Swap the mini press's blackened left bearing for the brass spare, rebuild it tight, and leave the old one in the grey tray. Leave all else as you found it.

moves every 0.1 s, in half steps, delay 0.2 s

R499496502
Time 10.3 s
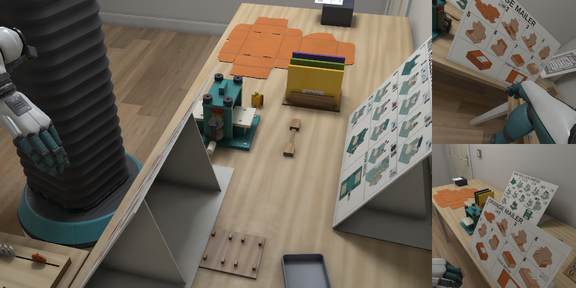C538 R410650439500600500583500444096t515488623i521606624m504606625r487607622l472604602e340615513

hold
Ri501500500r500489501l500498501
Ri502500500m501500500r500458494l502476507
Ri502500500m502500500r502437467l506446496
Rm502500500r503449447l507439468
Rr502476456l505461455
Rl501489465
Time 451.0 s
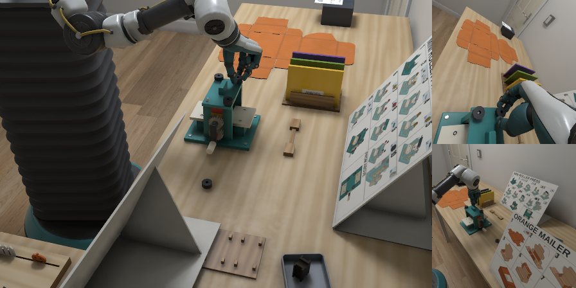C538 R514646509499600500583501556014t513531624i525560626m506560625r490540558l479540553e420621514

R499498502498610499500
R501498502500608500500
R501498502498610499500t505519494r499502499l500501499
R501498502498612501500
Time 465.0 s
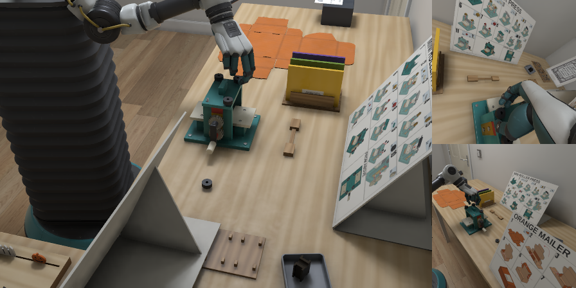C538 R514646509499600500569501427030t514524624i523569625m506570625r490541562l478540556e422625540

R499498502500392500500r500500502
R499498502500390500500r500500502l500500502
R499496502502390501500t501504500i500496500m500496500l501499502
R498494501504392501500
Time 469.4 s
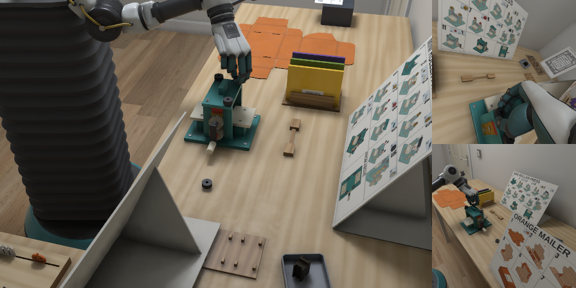C538 R513647509499600500532500405015t515530624i524561625m506559625r490543555l478542550e429620546

R503496505499536498500
R501496502501514498500
R501496502t506517494m499492496
hold
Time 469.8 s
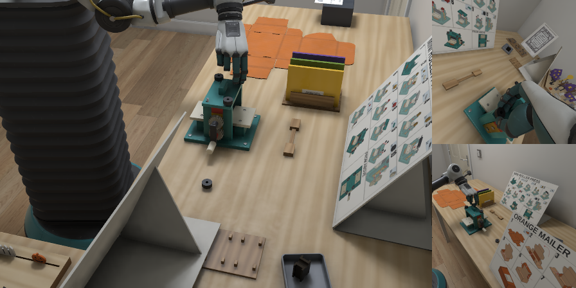C538 R513647509500600500506500400015t514530624i524561625m506559625r490543555l478542550e434616547

R501496502500504500500
R501496502500528500500
R501496502500552500500
R501496502500564500500
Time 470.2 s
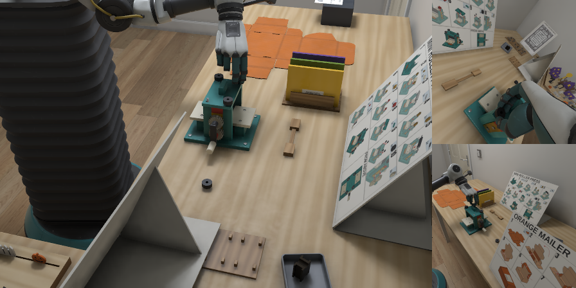C538 R513647509499600500497500400015t514530623i524561625m505559625r490543555l478542550e436614547

R501494502500562500500t505513497i499494498m500494498
R501492502500542500500t503504499i500498499m500498499
R501488502500514500500t502499500i500501500m500501500
R499490504501470498500t502497500i500504500m500502499
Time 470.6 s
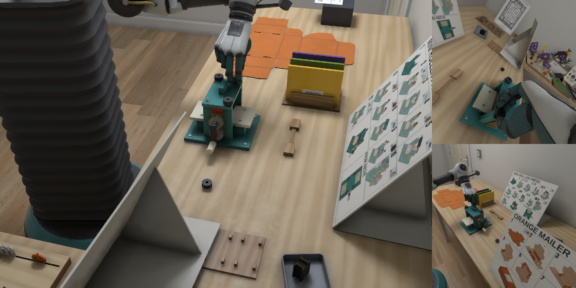C538 R514646509499600500459500409015t512530623i524561625m506560625r490543555l478542550e445603546

R499492504501430498500t501495500i500506500m500504499
R497496503500406500500t501494500i500507500m500507499r500500503l500498504
R497496503500396500500t501497501i500505501m501508500r500499504l500499503
R498498501500390500500m501504501r500498507l501498506
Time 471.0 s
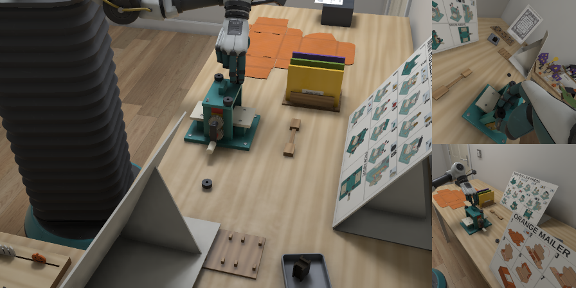C538 R514646509500600501500501400026t514525623i524566625m506565625r490542556l478541551e436614547

R498496501500390500500r500499503l501499502
R498496501500390500500r500500502l500500502
R498498501501388498500r500500502l500500502
R498498501501390498500r500501503
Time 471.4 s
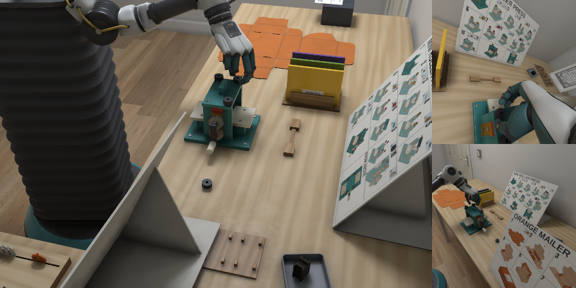C538 R514646509499600500574501433030t515524624i524569626m507570625r490541561l478540556e422625541

R499496502500390500500t500502500i500498500m500498500r500499504l501499503
R499496502502388501500t500505500i500494500m500494500
R499496502502388501500t500505500i500494500
R498496501502388501500t500505500i500494500m500494500
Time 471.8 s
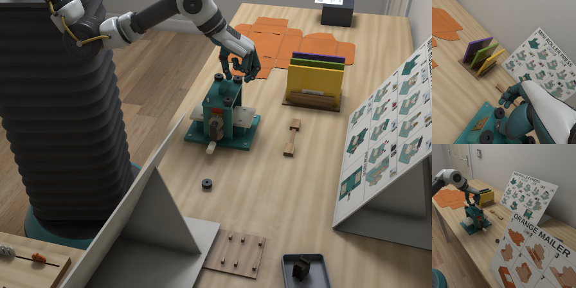C538 R514646509499600498600501509026t515526624i524567626m507567626r490540566l479539559e418625522

R498496501504388501500t500500499i500494500m500494500
R498496501504416501500t500499500i500493500m500494500
R498500501504456499500t500502499i499498499m500499499
R497502503502512501500t500511498i499496498m500498498r500500499l500500499
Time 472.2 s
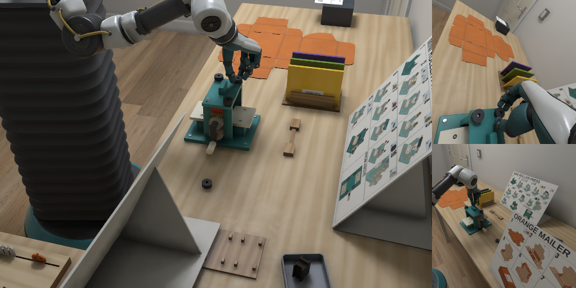C538 R514646509501600499566501575018t515528624i524561626m507561626r490540566l479539559e426615511

R496502501499564502500t501519495i498494497m499496497r500500497l501500497
R496500501500592500500t502521494i498491497m499493497
R497500503500600500500r500500497l501501497
R501500502500602500500t507517495i498490497m500492497r500500497l501500497
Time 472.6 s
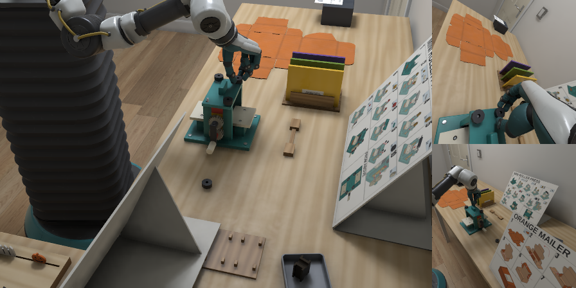C538 R514646509500600499587500549015t512531624i524561626m506561625r490540564l479539557e420621514

R502500501500604500500t510517495m500491496l500500498
R500498500500596500500t512517495r500500497l500500498
R499498504500584500500
R498498506500566500500t514516495i498490496r500501497l500501498
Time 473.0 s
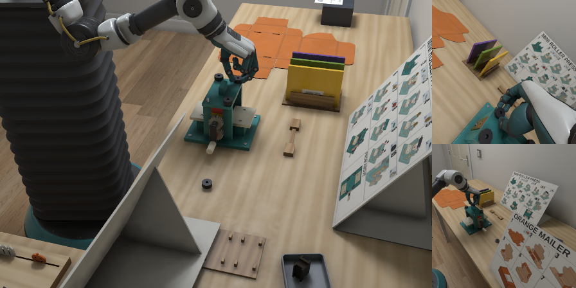C538 R514646509500600500599500486012t508533623i524560625m506559625r490540561l479539554e417626525

R498498506500550500500t515516495m500495498l500501498
R500498506500532500500t517515496i497489496r500501498
hold
Rt509513496i497492497r500501499l500501499
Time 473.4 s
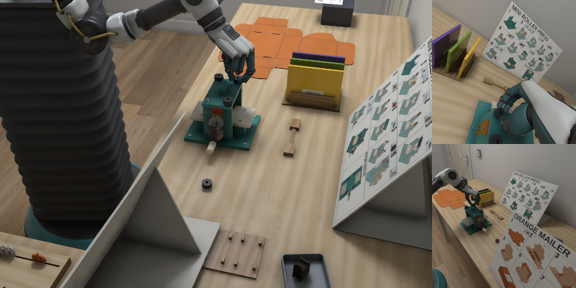C538 R514646509500600500584500445009t507535622i525559625m506558624r490541558l479540552e420626538

Rt504513496i498494498m499493497
hold
R501508504501518502500i499494498r499501499l500501500
R499508504501542502500
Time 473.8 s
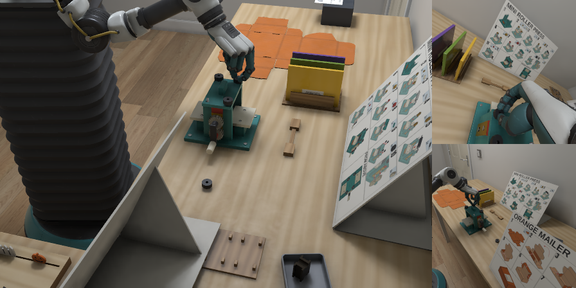C538 R514645509501600499583499444005t513537623i523556624m506558624r490542557l478541551e420626538

R499508504499558502500
R499508504499562502500
R499508504499548502500
hold
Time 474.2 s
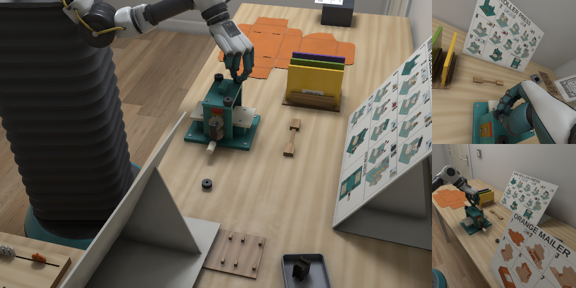C538 R514645509500600499557499418004t508537622i523554624m506558624r490542556l478542551e425623544

hold
R497508503502504501500r500501500
Rt509510497i499498499m500495497r500500501l501499501
Rt508500500i500506501m500502500r500499504l500499501
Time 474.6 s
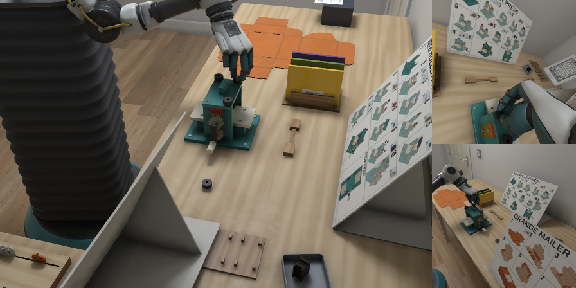C538 R514645509500600499550499413004t507537622i523554623m506558624r490542556l478542551e427622545

Rt508490502i500513502m501509501r500498508l501497505
R497506503t508487502i501515502m501511501l500498505
Rt508485503i501513502
Rt507484503i500505500r500500502l500500502
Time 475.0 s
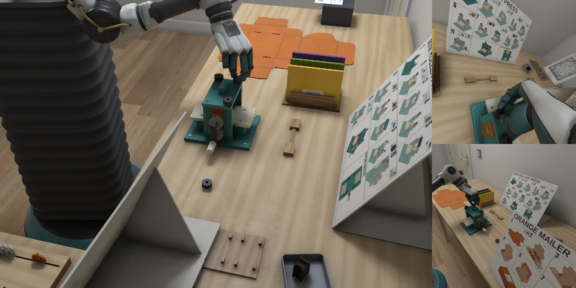C538 R514645509500600499549499413015t510535622i523565625m506566625r490541563l478539555e426622544

Rt505488502r500500502l501500502
R499498504t501498500
R497496503500500500500t498503499l501500502
R498494501
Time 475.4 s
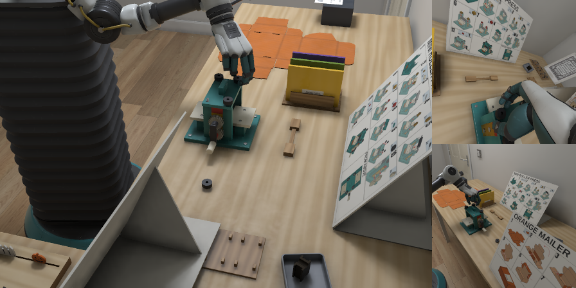C538 R514646509500600500549500413035t517520625i524570625m507570625r490541566l479539558e426622545

R498494501t498503500
R498494501
R498486501
R499474502
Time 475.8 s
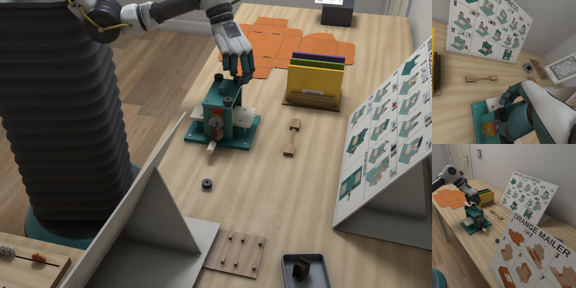C538 R514646509500600500549500413031t515524624i524570625m507570625r490541566l479539559e426622545

R496460493
R492450479500498500500
R483458451500494500500
R475478422500490500500
